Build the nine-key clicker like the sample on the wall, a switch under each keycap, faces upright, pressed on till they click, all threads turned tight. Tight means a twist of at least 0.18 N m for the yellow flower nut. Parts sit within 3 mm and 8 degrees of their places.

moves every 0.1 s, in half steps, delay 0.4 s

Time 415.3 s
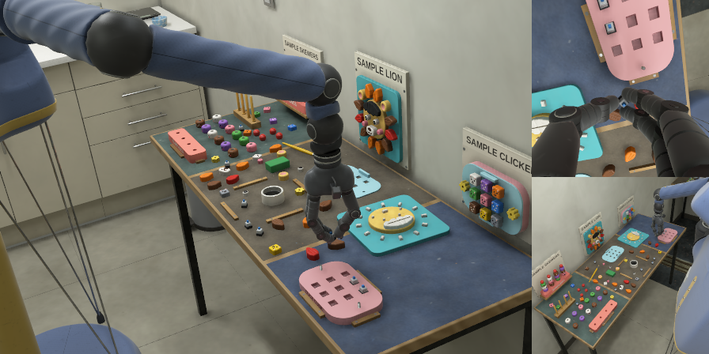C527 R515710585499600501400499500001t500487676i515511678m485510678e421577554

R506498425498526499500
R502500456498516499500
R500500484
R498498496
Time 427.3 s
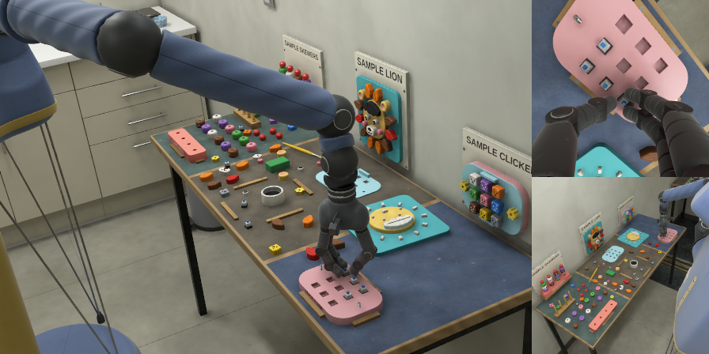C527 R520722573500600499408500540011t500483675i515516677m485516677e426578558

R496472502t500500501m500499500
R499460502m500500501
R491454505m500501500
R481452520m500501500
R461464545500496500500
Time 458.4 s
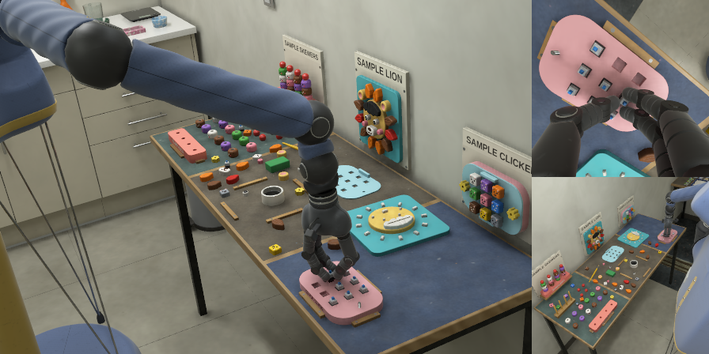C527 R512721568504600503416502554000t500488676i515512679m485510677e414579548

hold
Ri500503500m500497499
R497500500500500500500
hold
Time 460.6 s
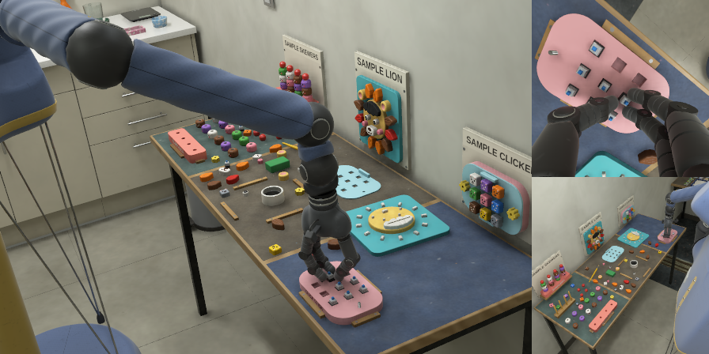C527 R511722568504600503416502554009t500486676i515520677m485514678e414579549

R497472500t500497500i500499500m500502500
R497458500t500496500i500497500
R492454509500498500500i500496500
R489456527499492502500t500498501e497502500
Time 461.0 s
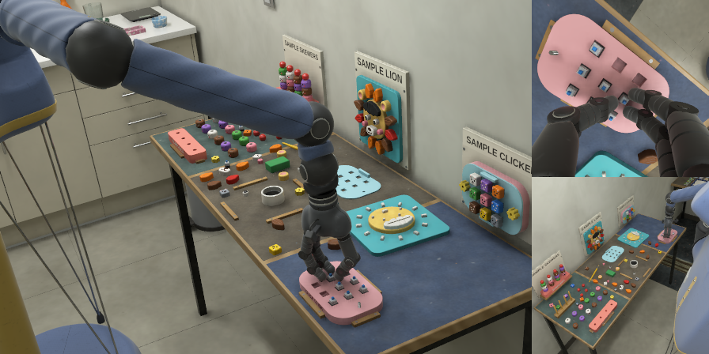C527 R511721568504600503416502554010t500485676i515521677m485515678e414579548

R479466555499484502500e504502501
R463484586497474503500m500501500e512498507
R454496607497466503500e517502511
R454496614500464503500i500500501
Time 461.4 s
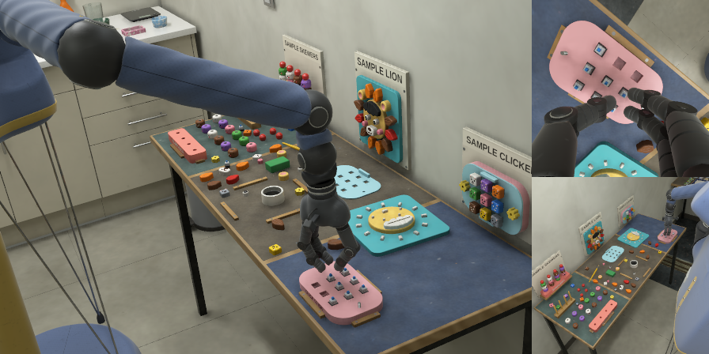C527 R511714569504600503415502553013t500482676i515519678m485517678e411578546

R452496613500464503500
R451498615499464504500
R452498613500464503500e538504526
R452498613499464502500e537508527
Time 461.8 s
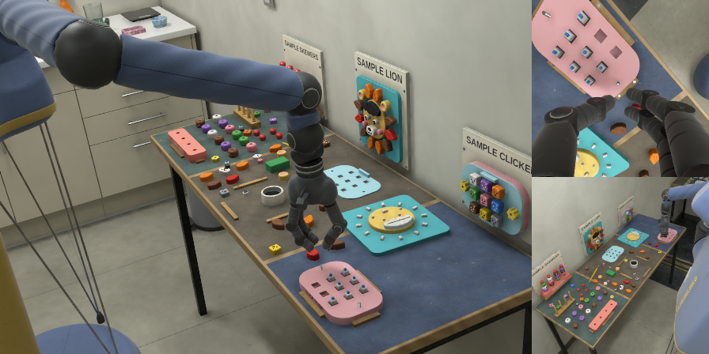C527 R503710589503600501406502533014t500481677i515517678m485517678e411578546

R452496613499464502500e542506531
R452496613502464501500e543506535
R451496612502464501500
R452496610502464501500
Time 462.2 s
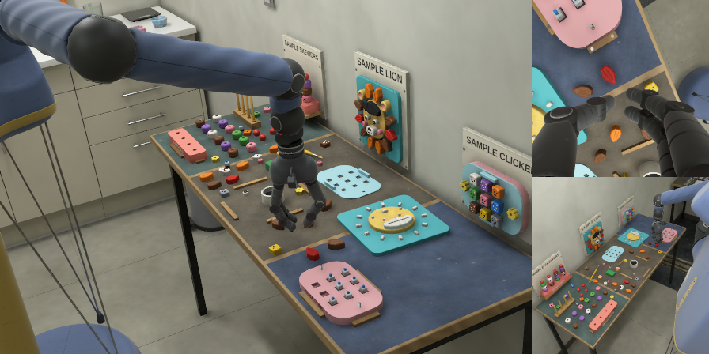C527 R494710611501600501400501509014t500481677i515518678m485518678e416577550

R451498612502464501500
R452496613502464501500
R452496613502464501500
R453498609500466500500
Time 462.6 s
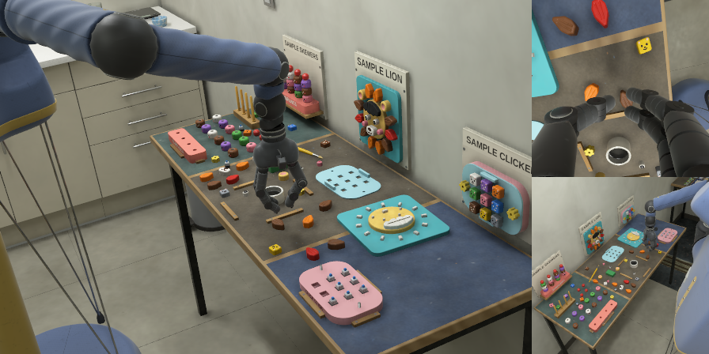C527 R483710639501600500402501478014t500481677i515518678m485518678e428579560

R452496610500464500500
R452496613502464501500e562506579
R452496613502464501500
R452496613500464500500
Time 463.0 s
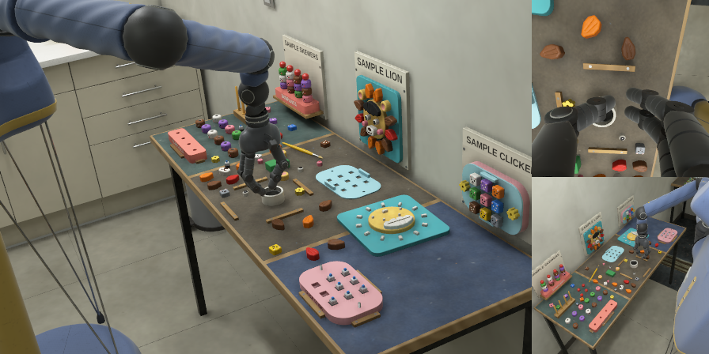C527 R474710661500600500411500455014t500481677i515518678m485518678e438580569

R451498612500464500500
R452496610502464501500e552506604
R452496610502464501500
R453496612500466500500
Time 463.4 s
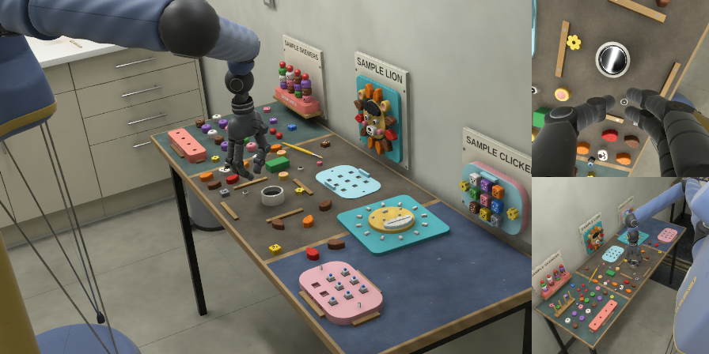C527 R463710689500600500429500430014t500481677i515518678m485518678e455582594

R452498610500466500500
R454498604500466500500
R463500583502472501500e519508590
R476508555502482501500e512502558
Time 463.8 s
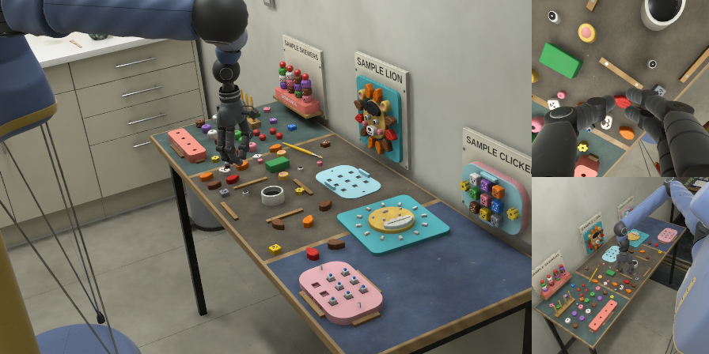C527 R454710711500600500447500415014t500481677i515518678m485518678e464583612

R485508529503490500500e504504527
R492504509e499510504
R497498500
hold
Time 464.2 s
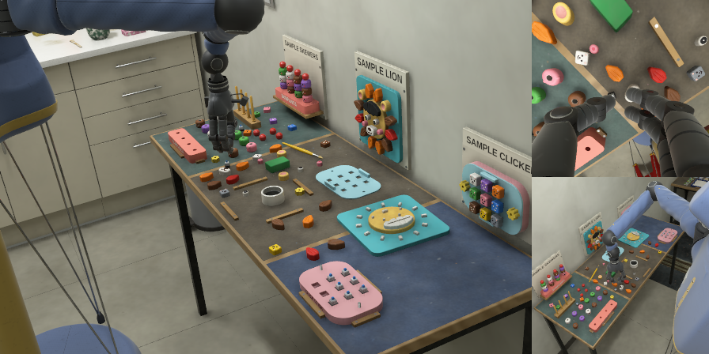C527 R444711734500600499471499404014t500481677i515518678m485518678e472585640

hold
R497490503500486500500t500498500i500502500m500502501
R497484500500468500500
R496486499500444500500m500502500
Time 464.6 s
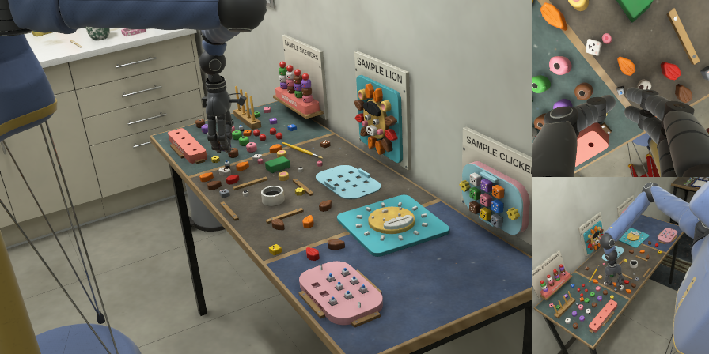C527 R443712737500600500474500403014t500481677i515518678m485518678e472586641

R496492499500420500500e500490503
R494496501500410500500e502488504
R494498501500408500500
R494498501500410500500
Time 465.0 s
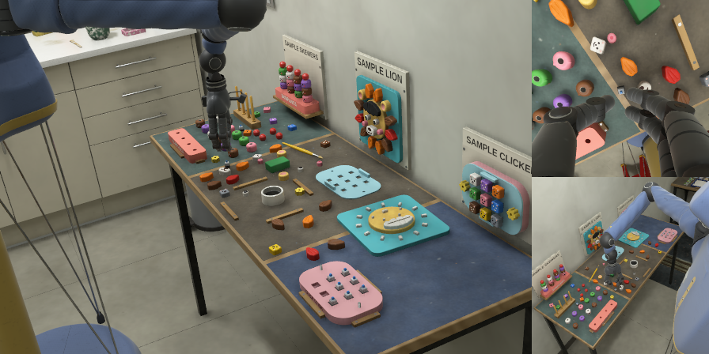C527 R443711737500600500486500401016t500480677i515519678m485519678e472585641

R496496499501414498500e500490500
R496502499501434498500
R497510500500458500500
R497510500500478500500
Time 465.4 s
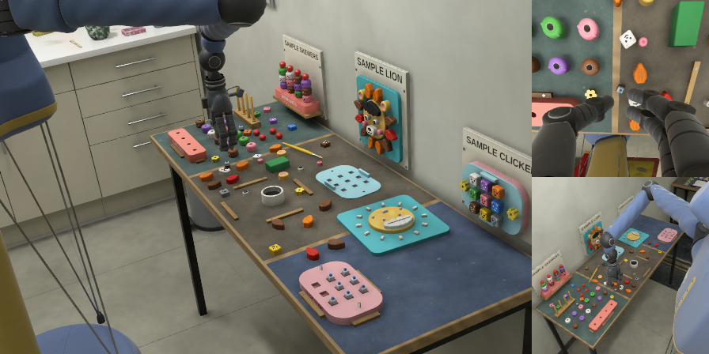C527 R442710737499600500548500412018t500479677i515519678m485520678e473583642

hold
R496498499500500500500
hold
R497496500
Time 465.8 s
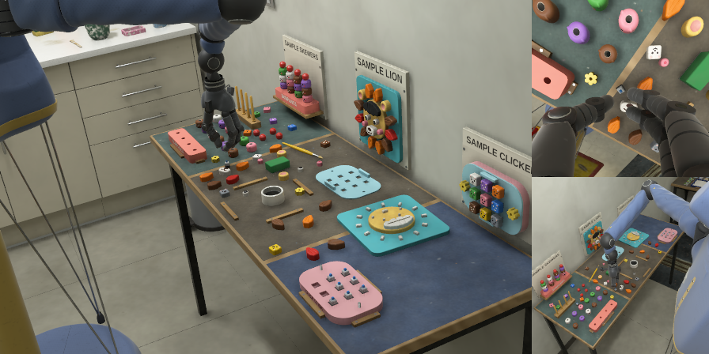C527 R442712737500600500586500448018t500479677i515519678m485520678e473583644

hold
R497506500
R494526501
R493540502500502500500
R495546503
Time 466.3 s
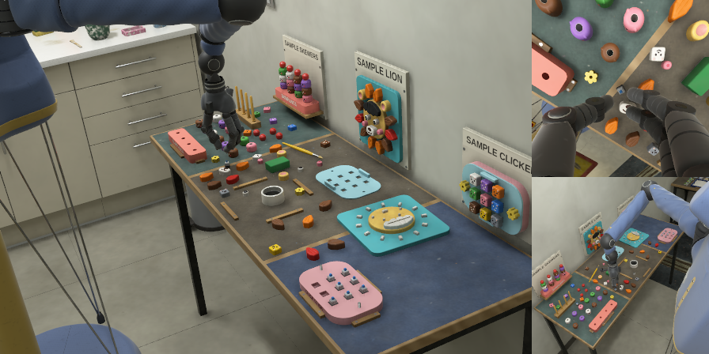C527 R442712737500600500586500450018t500479677i515519678m485520678e473583644

R494542501
R497528500
R497516500
R497508500
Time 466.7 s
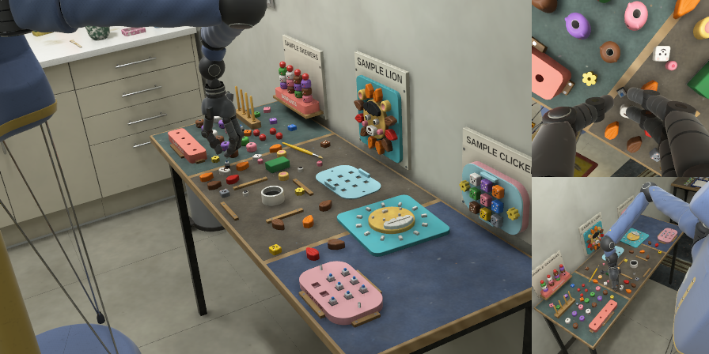C527 R442718737500600500586500449018t500479677i515519678m485520678e473586645

R496504499
hold
R497498500
hold
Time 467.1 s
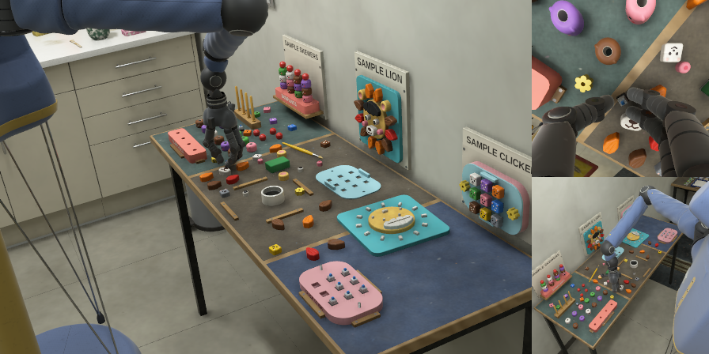C527 R441725737500600500586500449018t500479677i515519678m485520678e473590647

hold
Rt500506500i500494500m500495500
hold
Rt500506500i500494500m500495500
Rt500506500i500494500m500495500
Rt500506500i500494500m500495500
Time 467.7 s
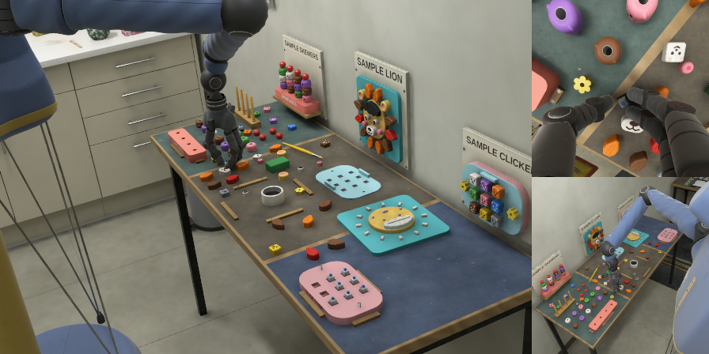C527 R441726737500600500586500449017t500479677i515519678m485520678e473590647

Rt500500499i500499499m500495500
Rt500499499m500498500
Rt500506498i500494498m500499499
Rt500510497i500492498m500498499
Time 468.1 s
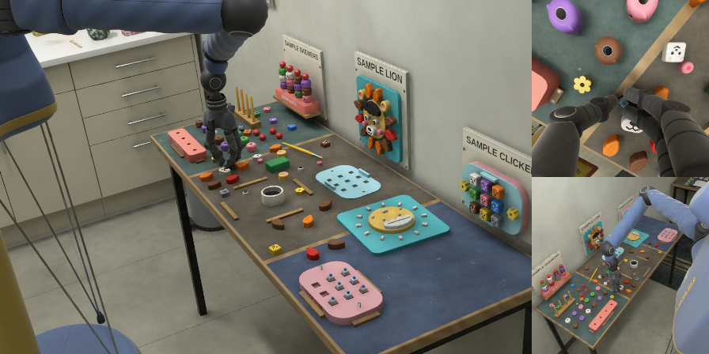C527 R441726737500600500586500449004t500487677i515513679m485513678e473590647

R497498500i500493498
R497496500t500507497m500496498
R497488500i500493497
R497476500
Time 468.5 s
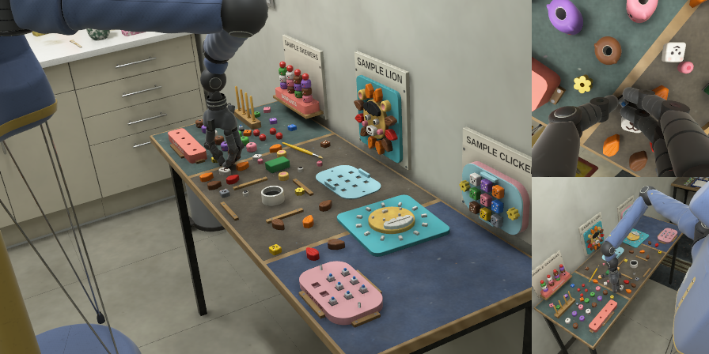C527 R441726737500600500586500449002t500487677i515512679m485512678e473590647

R497460500e501476493
R499448494500504500500
R506440479498510499500
R514444454498520499500
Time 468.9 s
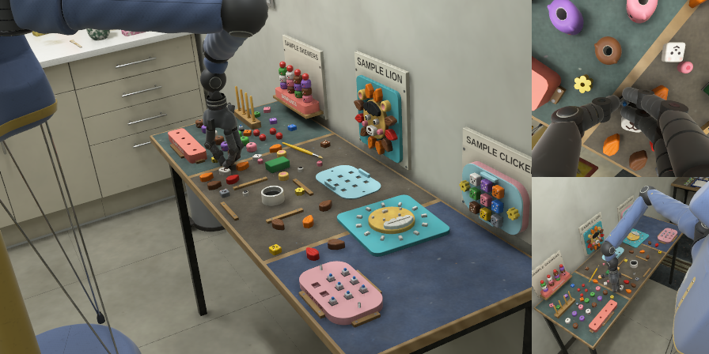C527 R441725737500600500586500449001t500488677i515512679m485512678e473589646

R526462421500536500500t500508497i500492497m500495498
R535482397500548500500t500509497i500491497
R538492387499552502500e462490369
R537496388499550502500m500494498
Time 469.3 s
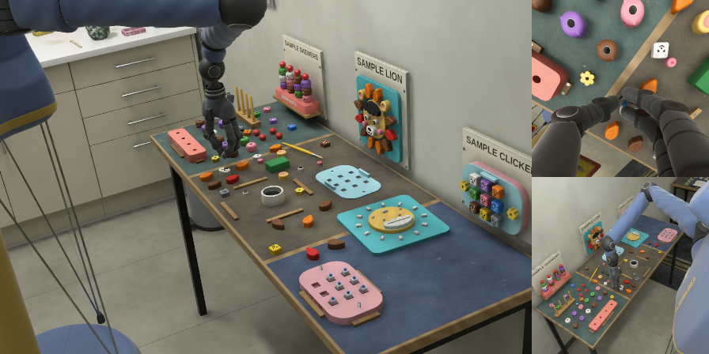C527 R443713734500600500583500444001t500488677i515512679m485511678e472583638

R538498389498550499500
R538498389498552499500
R537496388498552499500t500508497i500492497m500495498
R535496390498550499500
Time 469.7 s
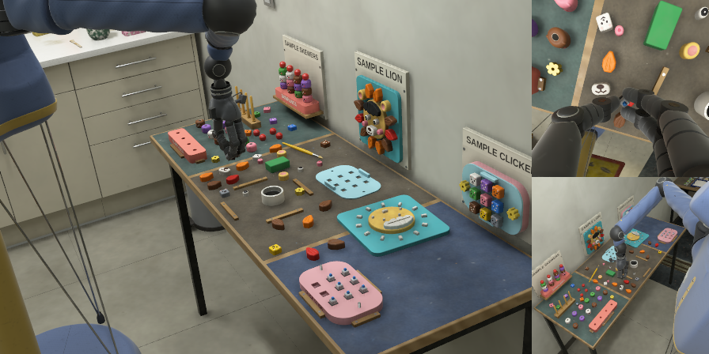C527 R450710714500600500562501421001t500488677i515512679m485511678e466581617

R538498389500550500500t500506497i500493497m500496498
R539498388500552500500
R538498387498552499500
R538496389498552499500t500507497m500496499
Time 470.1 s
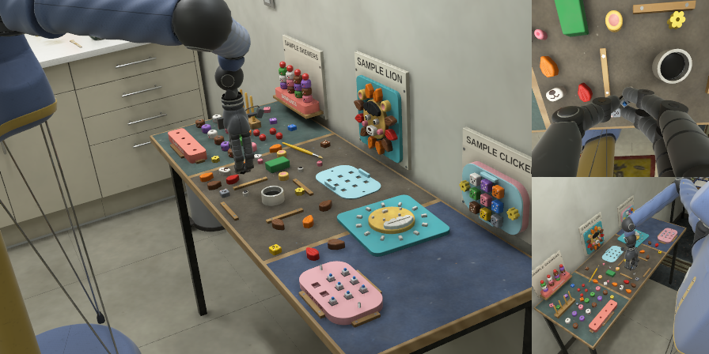C527 R459710689500600500527500404001t500488677i515512679m485511678e454581591

R538496389498552499500e432498435
R537498388498550499500t500508497i500492497e434504439
R537498391498550499500e439504445
R538496389498550499500m500495498e446502456
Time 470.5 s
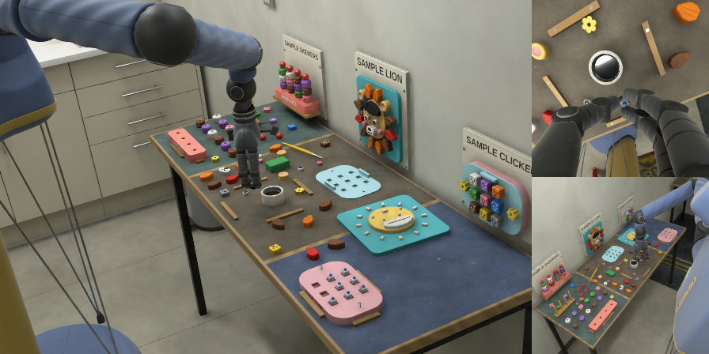C527 R467710664499600501487500401001t500488677i515512679m485511677e438580570

R538496387498552499500
R538498387498552499500
R537498388498550499500t500509497e457504470
R538496389498550499500i500491497
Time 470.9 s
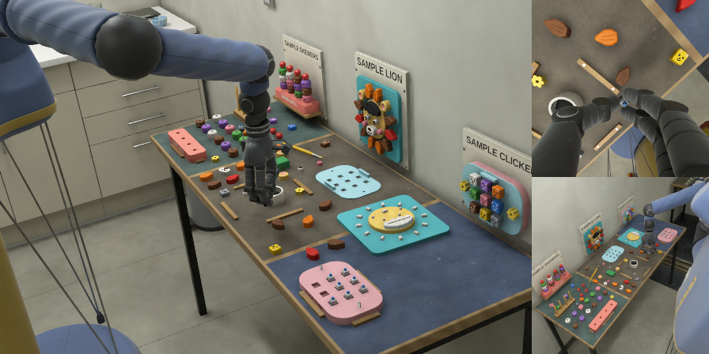C527 R478710636500600500446500416001t500488677i515512679m485511678e421580553

R538496389498552499500m500494498
R538496389498552499500e476500485
R539496388498550499500t500507497i500492497m500495498e485510490
R538496387498550499500t500508497i500491497e488510493
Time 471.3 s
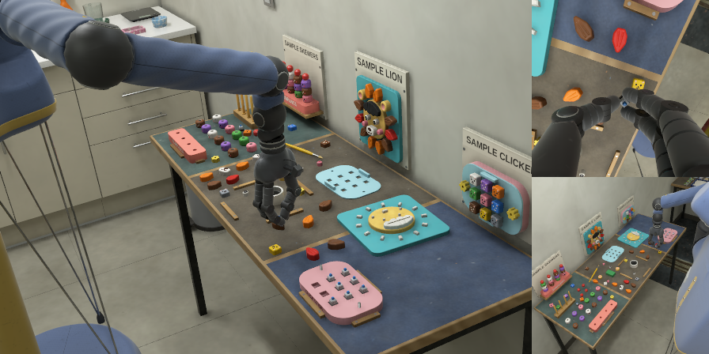C527 R487710611500600501418500443001t500488677i515512679m485511678e410580546

R538496389498552499500t500509496i500491496e498506499
R537496391498550499500t500508497e507504503
R535496397498548499500t500509496e512502507
R531498411497542497500m500494497e515502510
